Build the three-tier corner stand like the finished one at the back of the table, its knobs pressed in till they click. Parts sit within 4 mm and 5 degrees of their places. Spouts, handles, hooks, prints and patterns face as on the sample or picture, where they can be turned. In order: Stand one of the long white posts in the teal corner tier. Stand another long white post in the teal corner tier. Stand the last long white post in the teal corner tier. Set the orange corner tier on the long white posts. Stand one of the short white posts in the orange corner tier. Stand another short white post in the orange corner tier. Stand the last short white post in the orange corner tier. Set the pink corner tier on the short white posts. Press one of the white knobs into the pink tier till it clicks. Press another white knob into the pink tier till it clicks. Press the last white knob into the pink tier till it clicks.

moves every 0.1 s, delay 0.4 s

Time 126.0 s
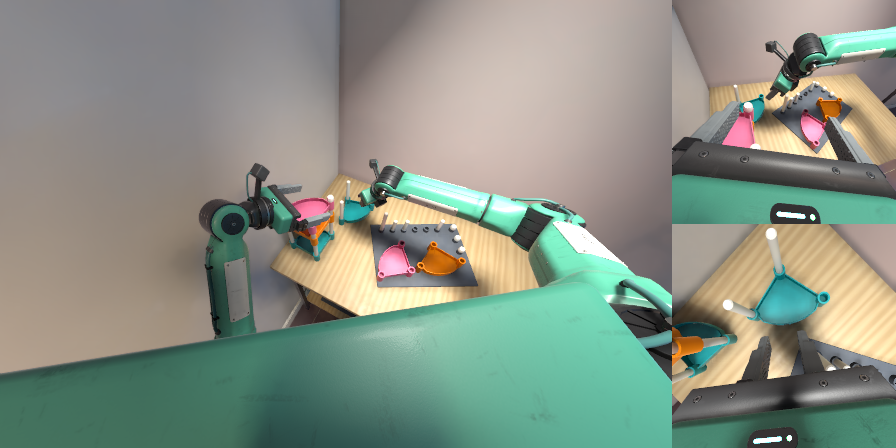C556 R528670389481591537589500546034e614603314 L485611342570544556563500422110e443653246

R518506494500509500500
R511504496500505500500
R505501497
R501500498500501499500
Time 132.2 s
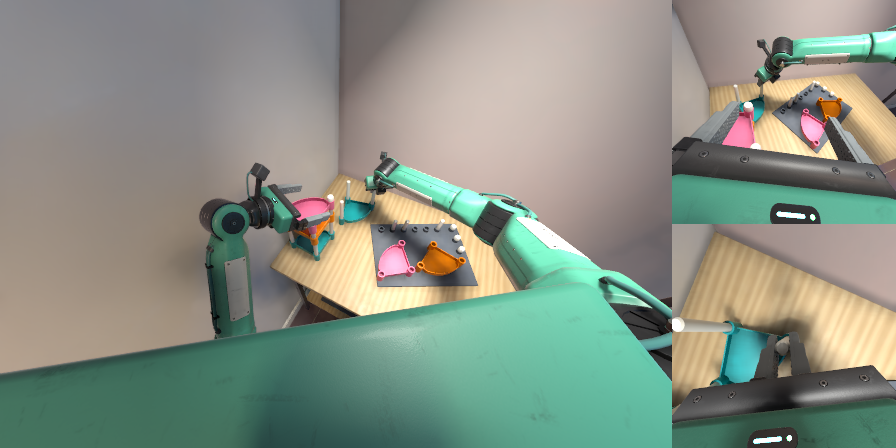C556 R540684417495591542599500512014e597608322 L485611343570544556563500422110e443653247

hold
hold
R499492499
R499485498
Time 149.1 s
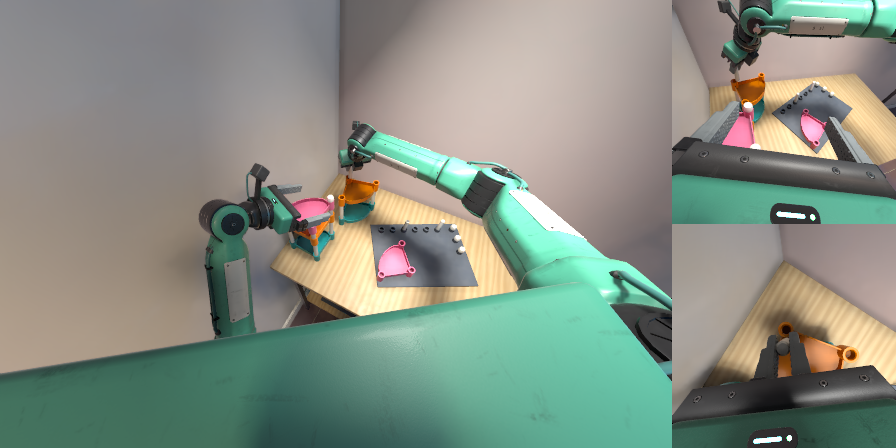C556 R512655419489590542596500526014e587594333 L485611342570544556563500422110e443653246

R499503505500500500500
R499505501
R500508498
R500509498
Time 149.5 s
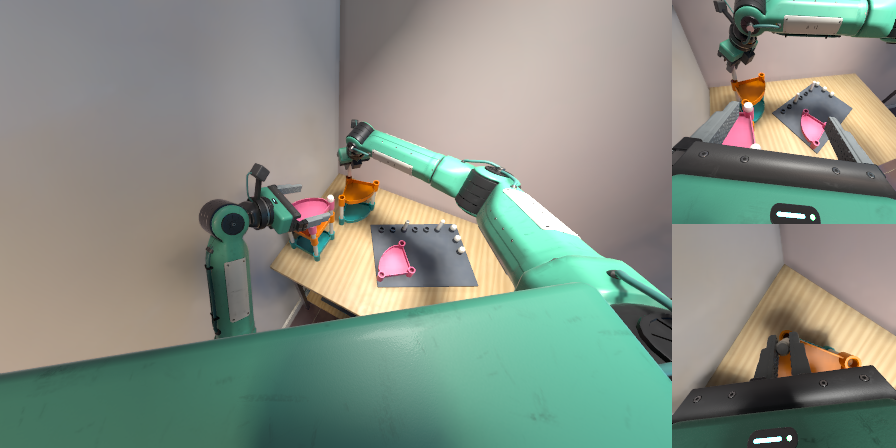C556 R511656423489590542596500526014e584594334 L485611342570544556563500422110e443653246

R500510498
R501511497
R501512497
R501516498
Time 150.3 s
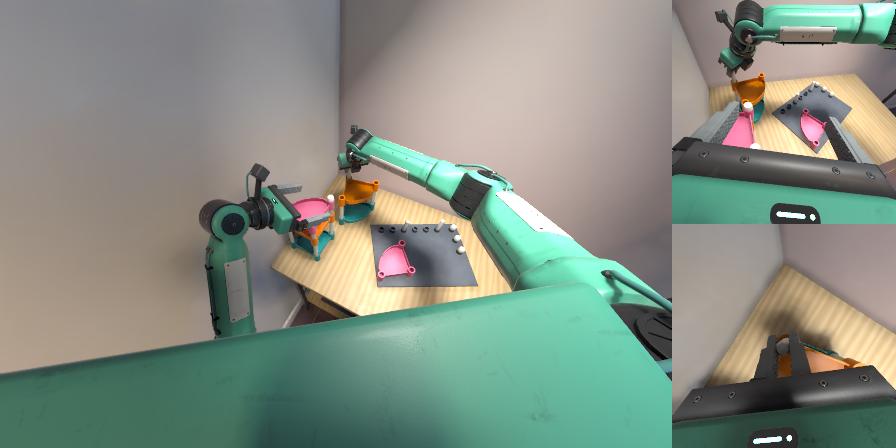C556 R511661424488590543596500526014e581596334 L485611342570544556563500422110e443653246

hold
hold
R501507498
R500501498
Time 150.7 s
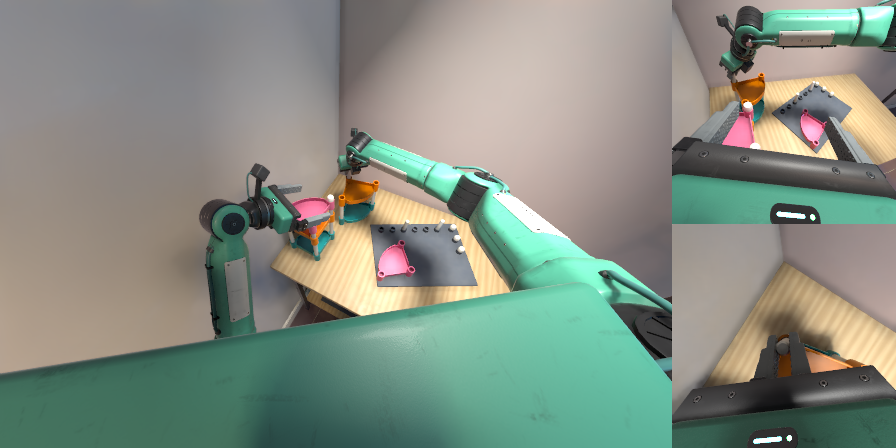C555 R511664425488590543596500526014e580598334 L485611342570544556563500422110e443653247

R500499498
R500499498499500499520
hold
hold
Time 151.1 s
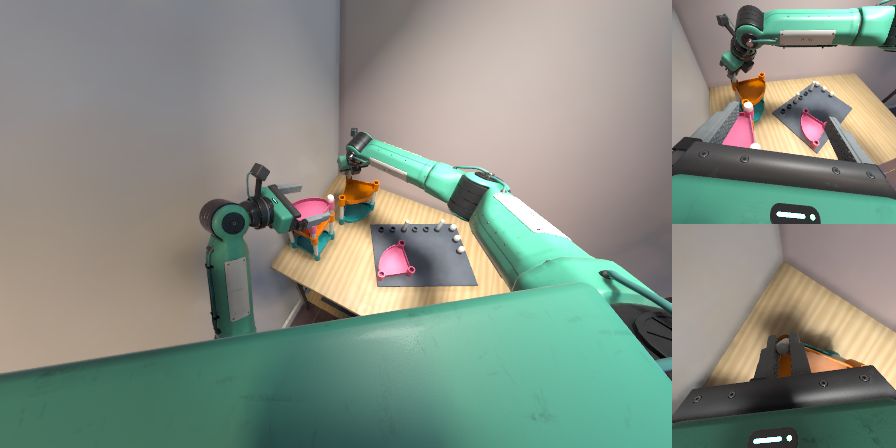C556 R511664425488590542596500526014e580598334 L485611342570544556563500422110e443653247

hold
hold
hold
R500491498
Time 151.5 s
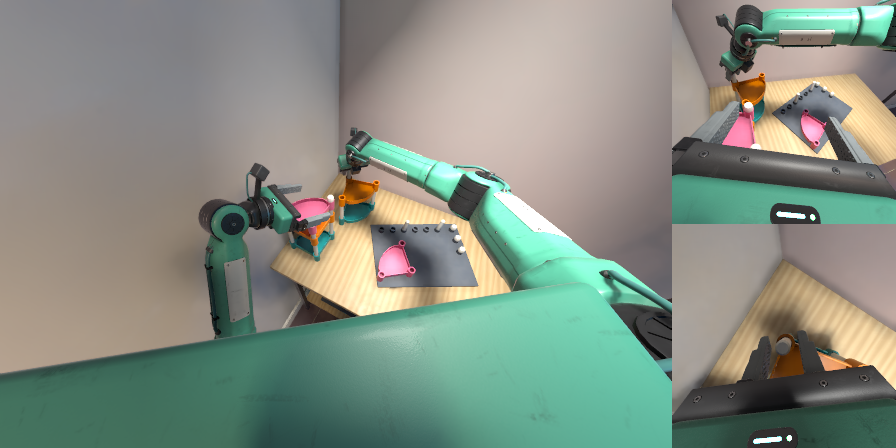C556 R512664424489590541596500526034e580597333 L485611342570544556563500422110e443653246

R500482498
R503474496
R508473493500501500500
R517480488500502500500
R526491482500504500500
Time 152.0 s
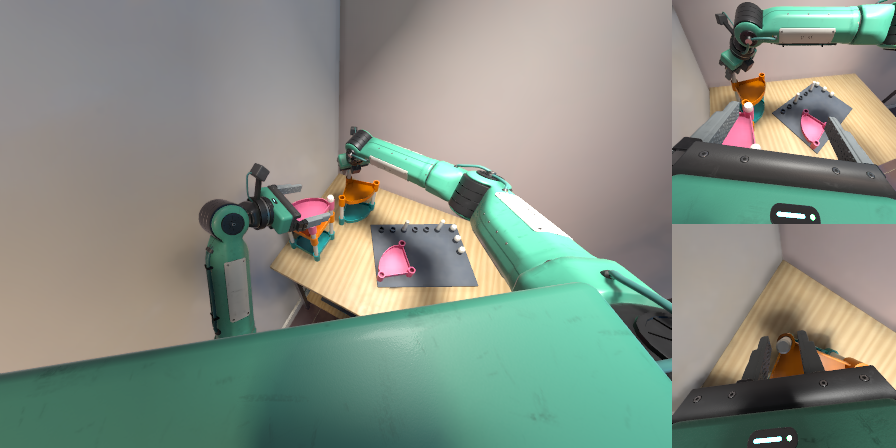C556 R511663423489590541596499526034e581597333 L485611342570544556563500422110e443653246

R535505476500506500500
R540515473500507500500
R542522472499507500500
R541523473500506501500
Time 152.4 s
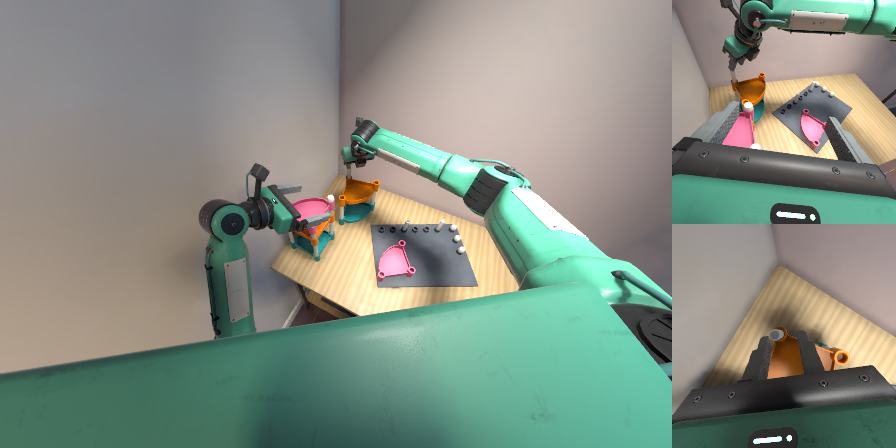C556 R517653420490590542597499524034e588593333 L485611342570544556563500422110e443653246

R540525473500507501500
R539526473500507500500
R539527473499507500500e526503479
R539527474499507500500
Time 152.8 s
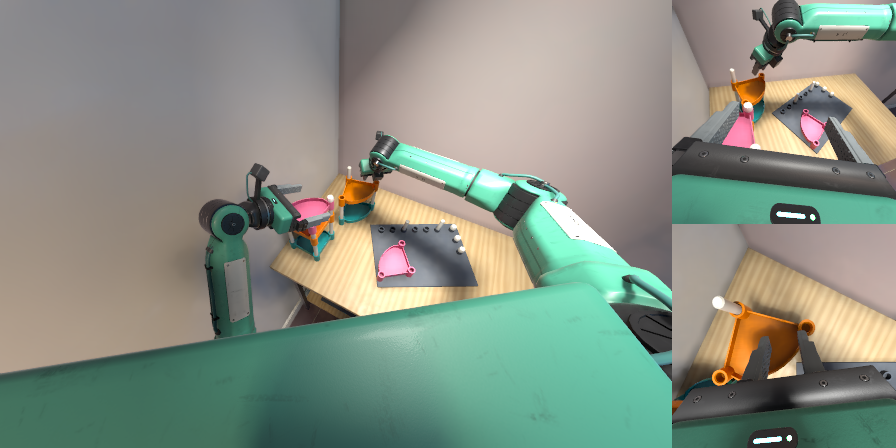C556 R534660409494590542599500514034e604596325 L485611342570544556563500422110e443653246

R539527474500507500500
R538528474500506500500
R535526475500506500500
R531523478500506500500
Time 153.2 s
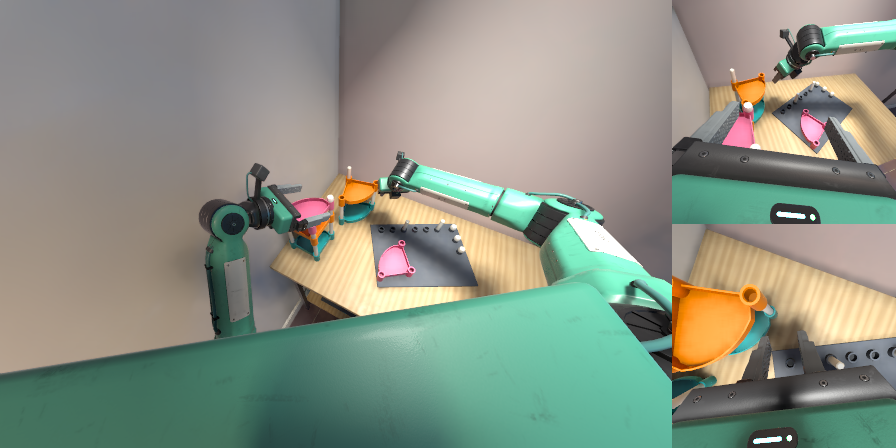C556 R551671398498591542600500504034e617598314 L485611342570544556563500422110e443653246

R523517484500504499500
R515510489499502499500
R507504494
hold
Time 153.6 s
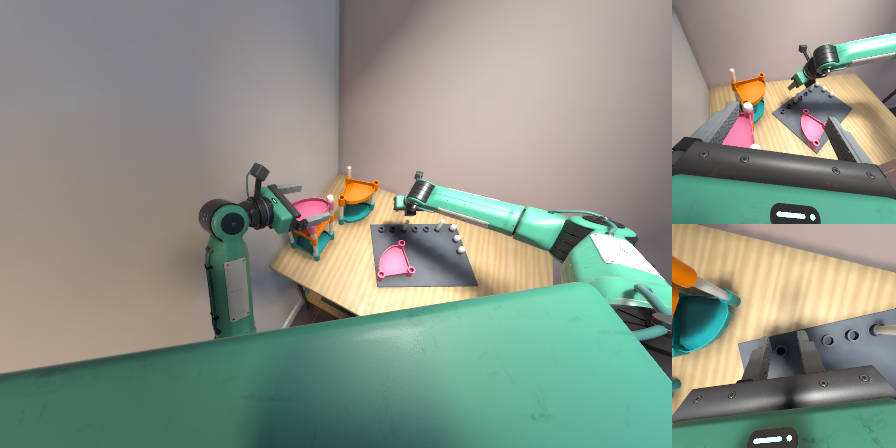C556 R567683388502591542600501494034e627600304 L485611342570544556563500422110e443653246

R499499499
hold
R499500499
R499507499
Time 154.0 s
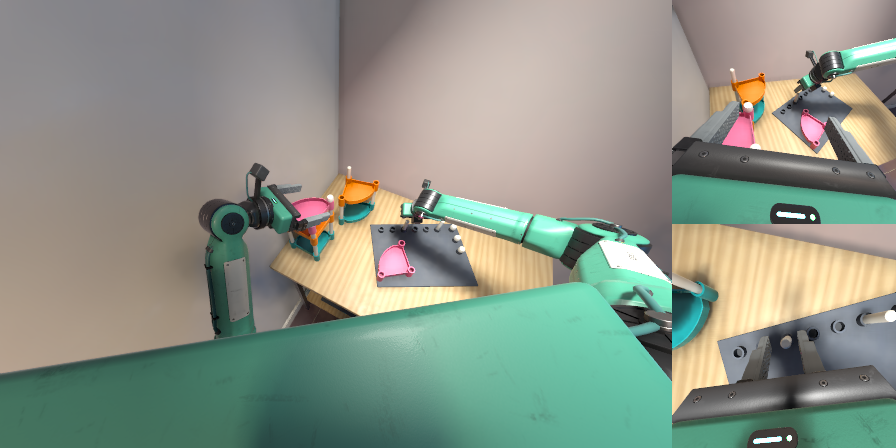C556 R573688384504591541600500491034e631600299 L485611342570544556563500422110e443653246

R499516499501501501500
R499522499
R500524499500500500500
R499520499e491508504
R499513499e493505504
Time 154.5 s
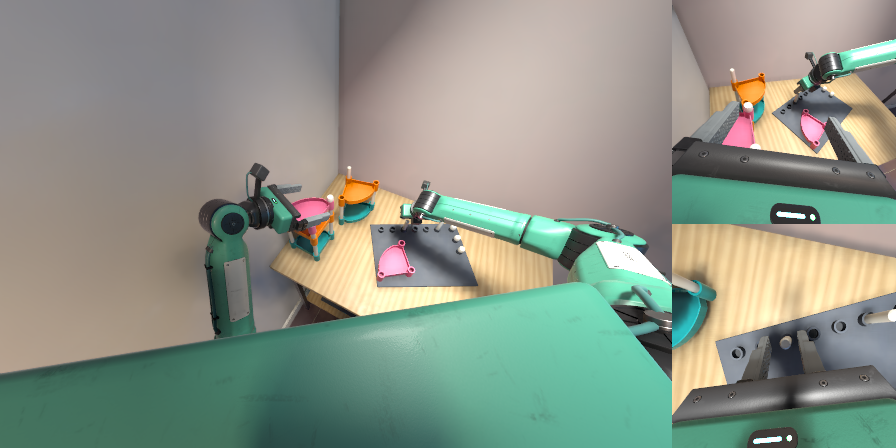C556 R573689384504591541600500491034e630601300 L485611342570544556563500422110e443653246

R499506499
hold
hold
R499498499500500500466
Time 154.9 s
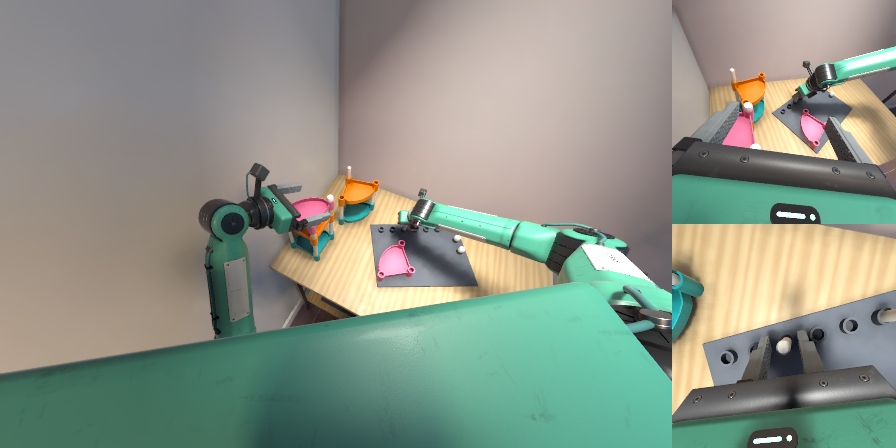C556 R573699384503591542600501491034e627605300 L485611342570544556563500422110e443653246

hold
hold
hold
hold
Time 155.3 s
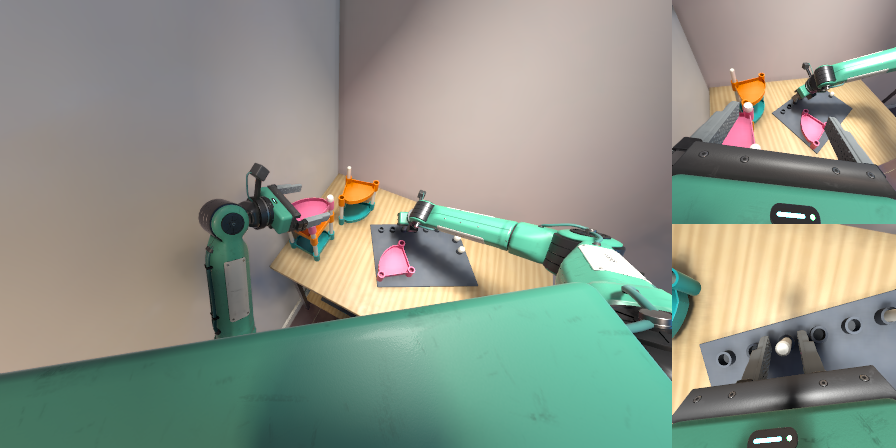C556 R573701384504591542600501491034e626606300 L485611342570544556563500422110e443653246

hold
R499492499
R499484499
R499475499
R496469499
R489467500500497500500
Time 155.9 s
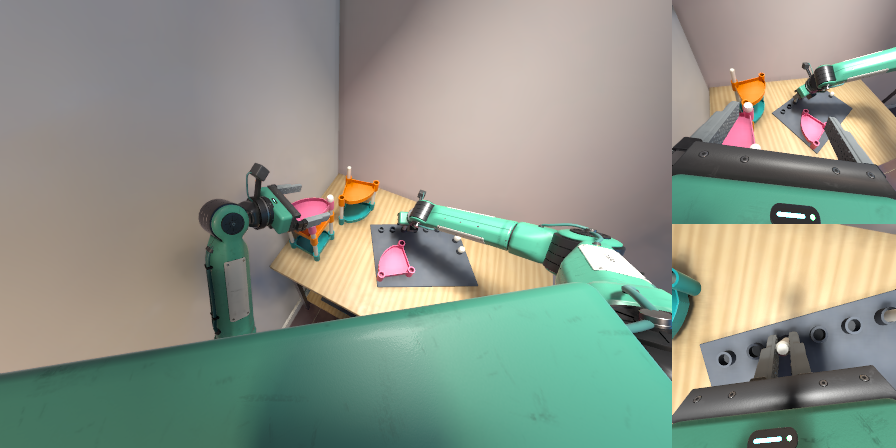C556 R573701384503591542600501491014e626606300 L485611342570544556563500422110e443653246

R480468501500493500500
R470468503500488499500
R461470503500485499500e492491516
R456471504500483500500
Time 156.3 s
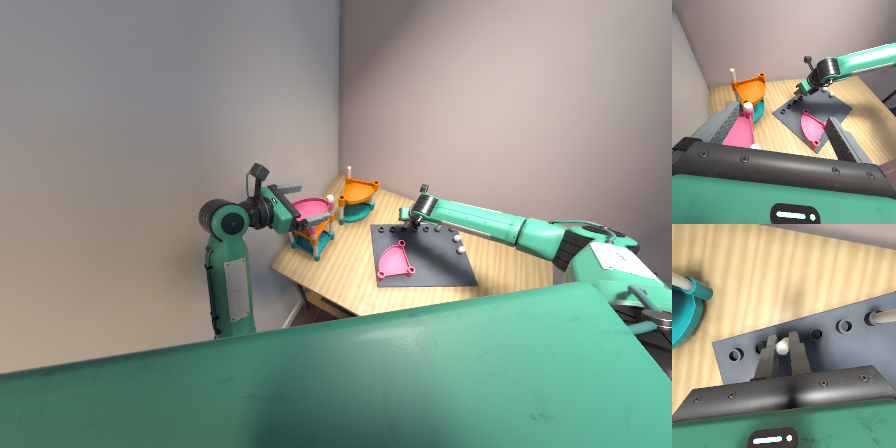C556 R572691384503591542600501491014e629602300 L485611342570544556563500422110e443653246

R454472504500483500500
R453473504500482500500
R453473504500482500500
R453475504500483500500
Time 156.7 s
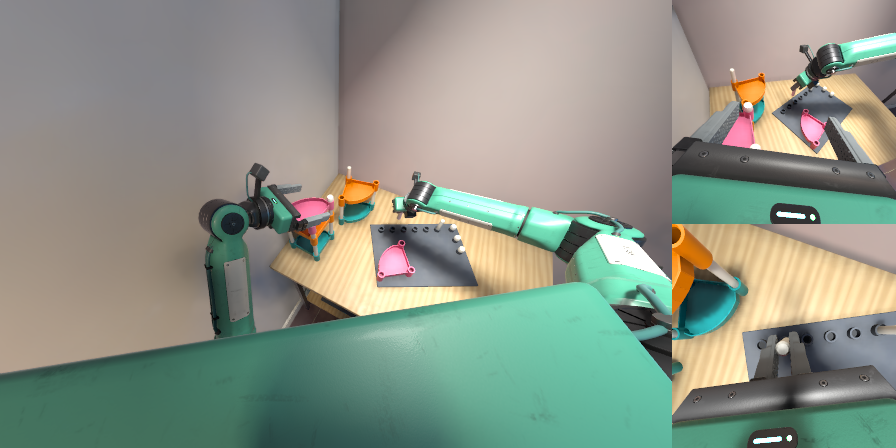C556 R561678386497591542600500507014e628598304 L485611342570544556563500422110e443653246

R452476504500483500500
R451477505500482499500e473493525
R451479505500482499500
R454483504500484500500
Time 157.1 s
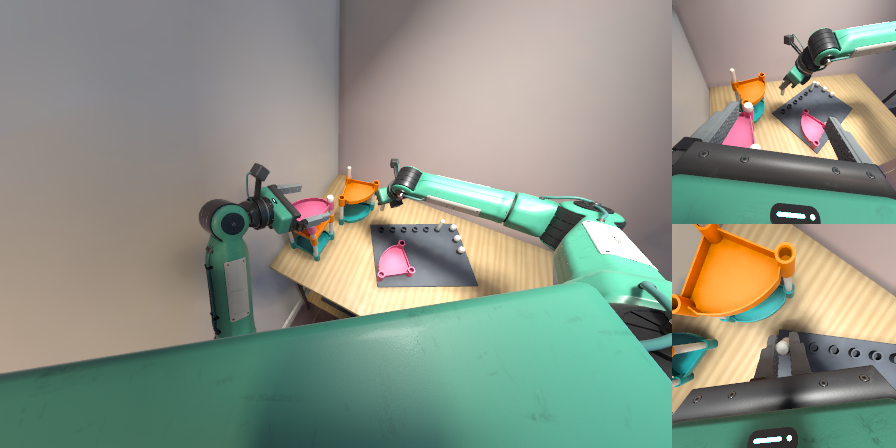C556 R541667388486591540594500533014e622596312 L485611342570544556563500422110e443653246

R459489503500487500500
R469493502500491500500
R480497500500494500500
R491499500
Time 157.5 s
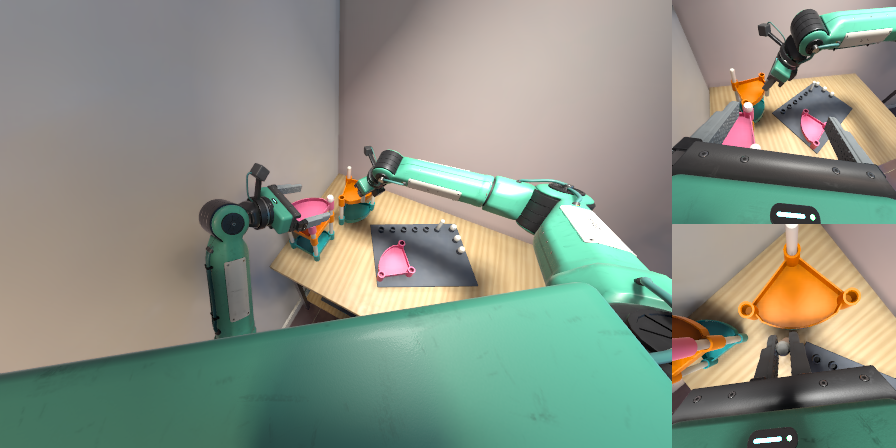C556 R520657390477591535582499557014e611594321 L485611342570544556563500422110e443653246

R497499499
hold
hold
R493501506
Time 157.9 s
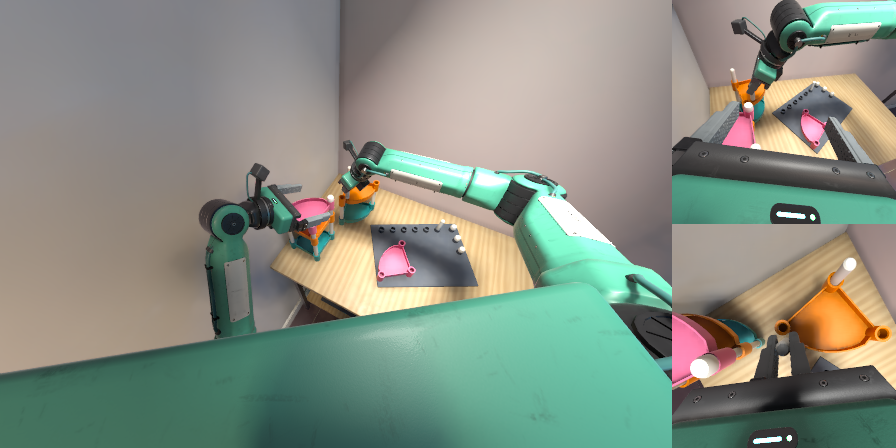C556 R507655392472591530573500568014e602593327 L485611342570544556563500422110e443653246

R488503511
R489505508
R496506502
R500508499
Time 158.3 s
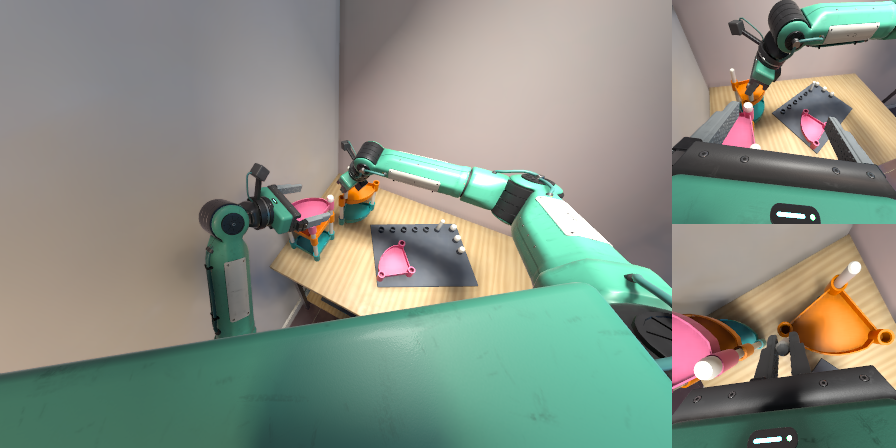C556 R506655392472591530573500569014e602594327 L485611342570544556563500422110e443653246

R501509498
R500510498
R500511498
R501515498
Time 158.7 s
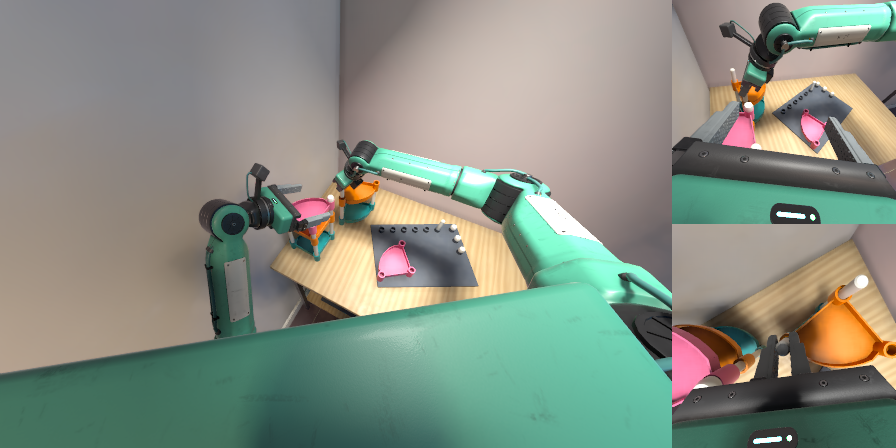C556 R503657395472591530573500569014e597595328 L486611342570544556563500422110e443653246

R501517499
R501518499
R501517499
R501517498
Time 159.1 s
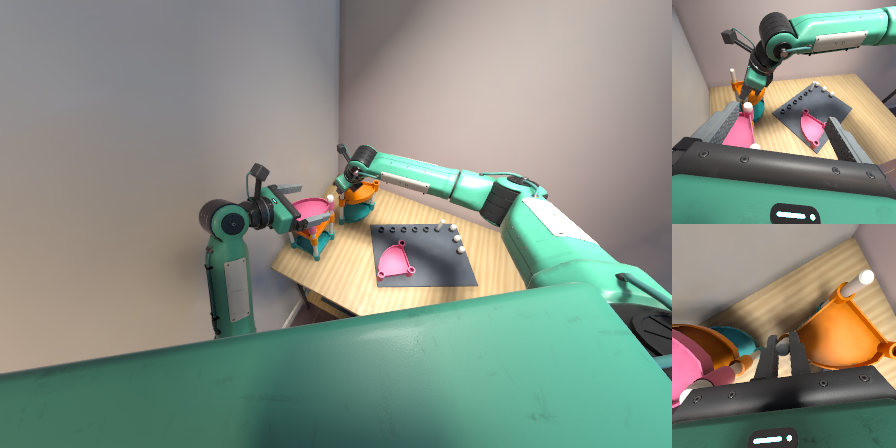C556 R503661395471591531573499569014e596597328 L485611342570544556563500422110e443653246

hold
hold
hold
R502521499
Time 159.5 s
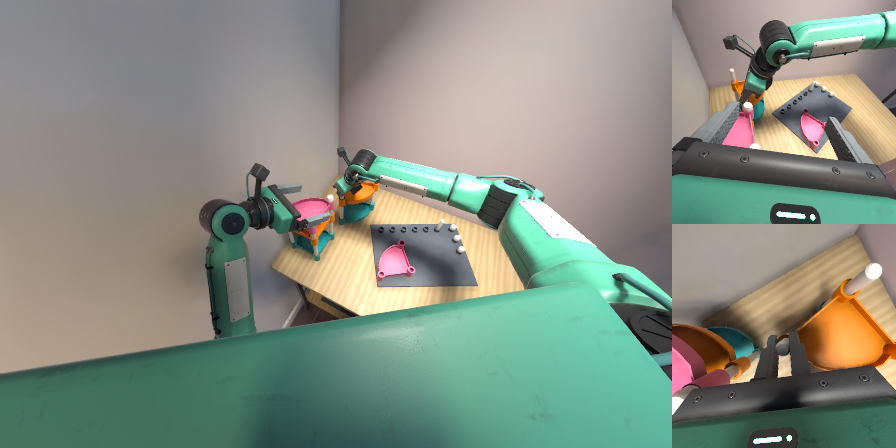C555 R503664396471590531573500569014e596598329 L485611342570544556563500422110e443653247

R502523499
R502524499
hold
hold
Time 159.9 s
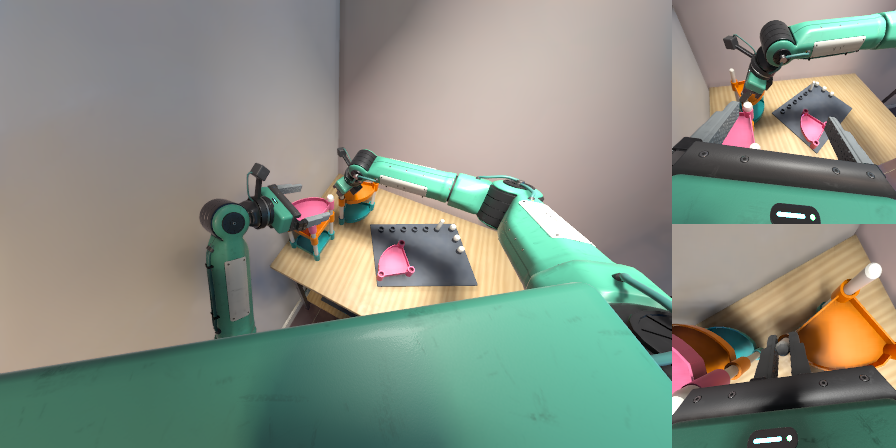C555 R503664397471590531573500569014e596598329 L485611343570544556563500422110e443653248

R501512498
R501501498
R500499498
R500498498500500499520
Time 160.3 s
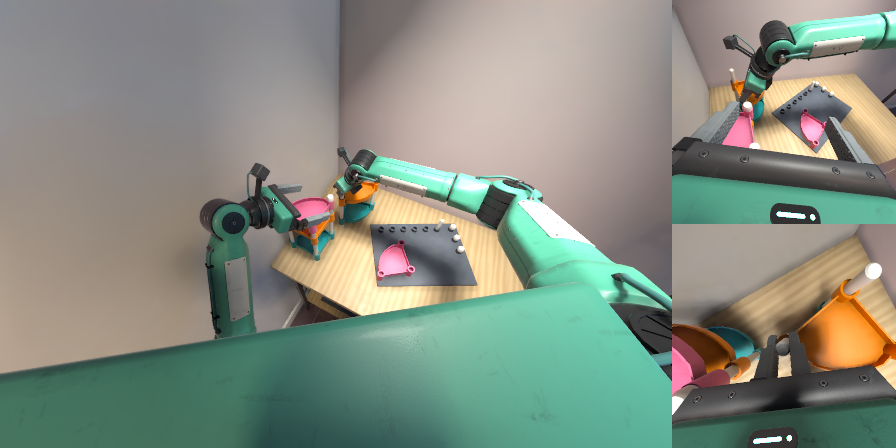C555 R503664398471590531573500569014e595599330 L485611343570544556563500422110e443653249

hold
hold
hold
hold
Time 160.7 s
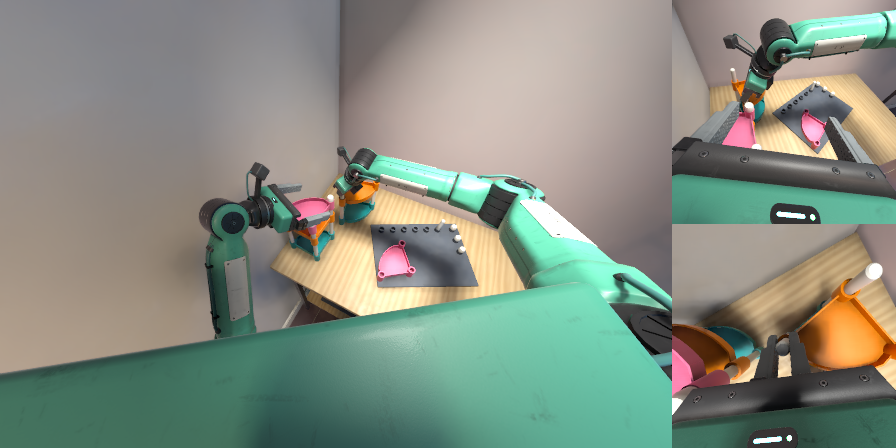C556 R503663395472591530573500569014e596598327 L485611342570545556563500422110e443653246

hold
hold
R499492498
R500484498
